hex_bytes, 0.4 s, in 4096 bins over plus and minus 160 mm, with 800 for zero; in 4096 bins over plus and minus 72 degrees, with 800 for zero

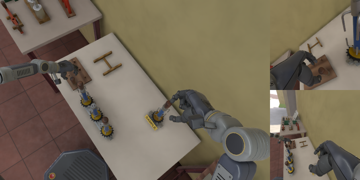R 175 555 174, -43 90 5, 12 0 99, 24, tips 15 20 124, 15 74 125, 7 43 74, -10 40 66, -22 39 60. L -277 1077 527, 0 100 0, -78 0 -62, 44, tips 15 -18 124, 24 -76 126, 6 -77 125, -10 -41 66, -21 -39 60. Base. Camera 1946, 9 92 38, 99 -10 0

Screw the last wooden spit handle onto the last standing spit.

800800800800800800C0B8008008008008008008008008008008008008008008008137FD9A77FE8007DB90A7FE7F080080080E80080080D801800800800800800800800800800
